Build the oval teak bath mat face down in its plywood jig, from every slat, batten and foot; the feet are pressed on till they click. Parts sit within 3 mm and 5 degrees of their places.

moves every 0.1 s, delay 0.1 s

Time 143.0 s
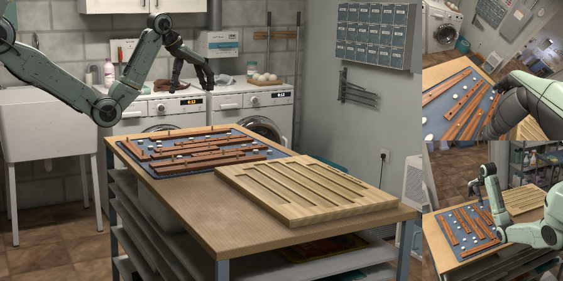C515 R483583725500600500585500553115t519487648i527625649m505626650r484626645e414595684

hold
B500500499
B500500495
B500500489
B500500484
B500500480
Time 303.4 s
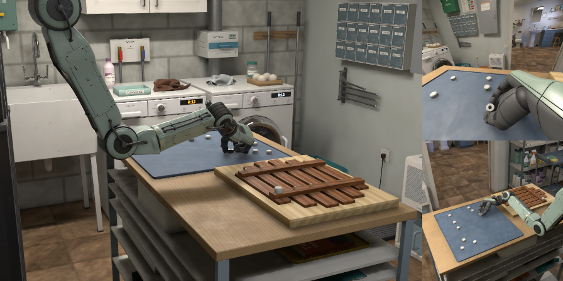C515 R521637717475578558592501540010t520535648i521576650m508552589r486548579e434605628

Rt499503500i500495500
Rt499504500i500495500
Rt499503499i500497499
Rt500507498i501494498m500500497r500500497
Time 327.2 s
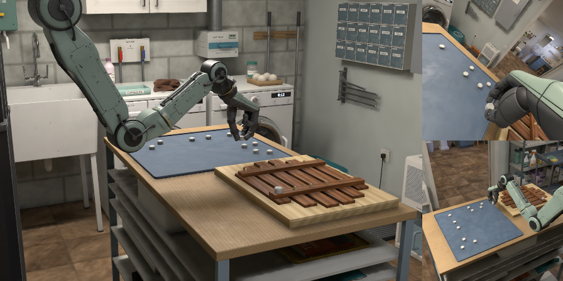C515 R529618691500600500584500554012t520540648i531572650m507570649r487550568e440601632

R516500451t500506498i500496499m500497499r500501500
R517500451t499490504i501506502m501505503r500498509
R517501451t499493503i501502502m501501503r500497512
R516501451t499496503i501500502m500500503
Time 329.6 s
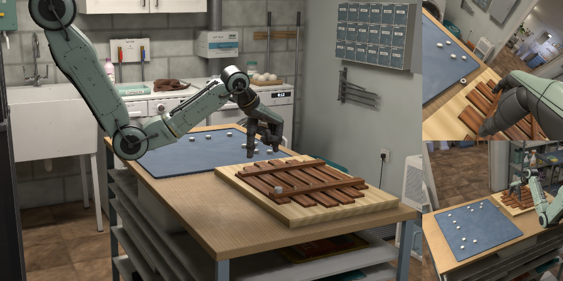C515 R542618649500600500584500554063t518501651i523616651m507549596r487549578e445602617

Rt500492498m500501498
Rt500499500i499499500
R500500505t500508501i499499500
R499500514499500499500t500512501i499496500
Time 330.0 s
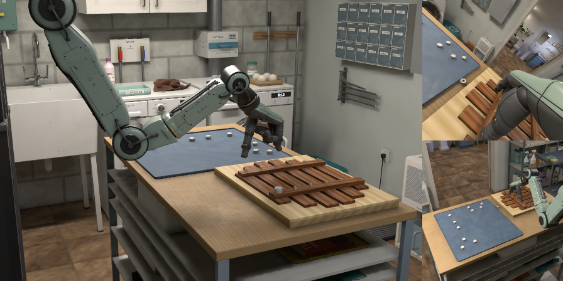C515 R542618649500600500584500554080t519487648i520621650m508552590r487548580e445602617

R499500522495502496500t500513501i499494500
R498500528491504493500t500511500i500493499
R497500531488504492500t500510500
R497500531487504491500t500510500
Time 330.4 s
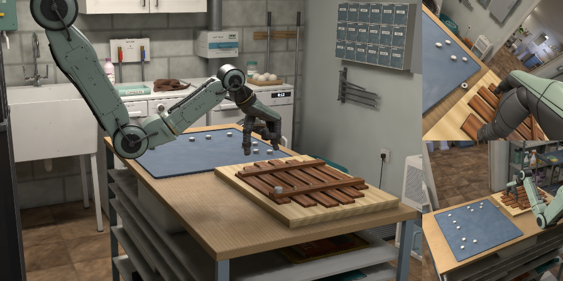C515 R542618658505600493586499551060t519502649i519611652m508552590r487548580e443602622

R498501531487505491500t500510500i500497499
R498502531487505491500t500510500i500493500
R499504531487504492500t500509500i500490500
R499507530487504492500t500509500i500489500
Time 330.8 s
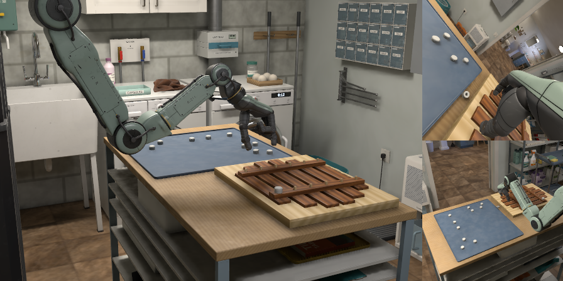C515 R542619671517594472589498545046t519515649i520606650m508552590r487548580e440602632

R499513527490504493500t500508500i500489500
R498520523494502496500t500508500i500489500
R499521514497501498500t500508500i500489500
R500518505t500503500i500489500
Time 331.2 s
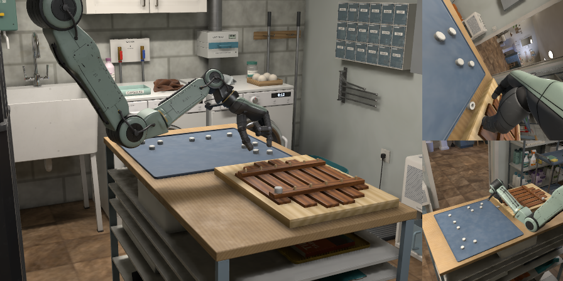C515 R541624682523587456591496540029t519525649i520592650m508552590r487548580e438600640

R500511501t500503500i500495500
R500504499t500501500
Rt501507499i501495499m500500499r500500498
Rt500501500i500498500m500501500r500500499
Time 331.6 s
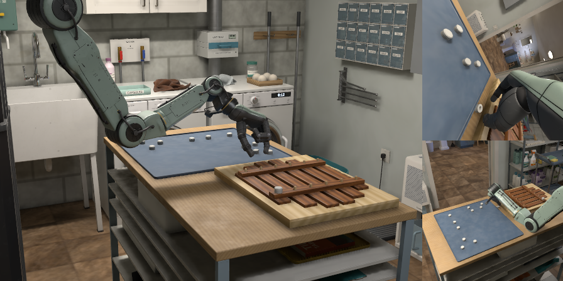C515 R542629684523586456592496540020t519529649i520584650m508552590r487548580e438600641

R500500500
R500503500r500500501
R500509500t500499500
R500512500
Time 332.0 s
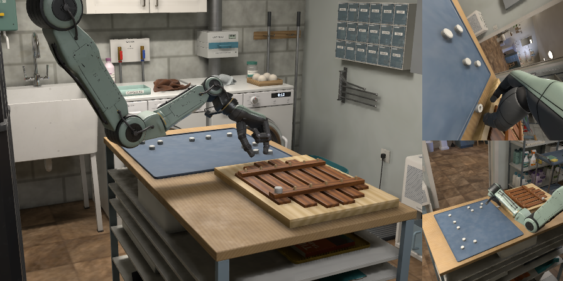C515 R542630684523587456592496540018t519531649i520582650m508553590r487548579e437600640

R500512500
R500512500
R500513500
R500510500
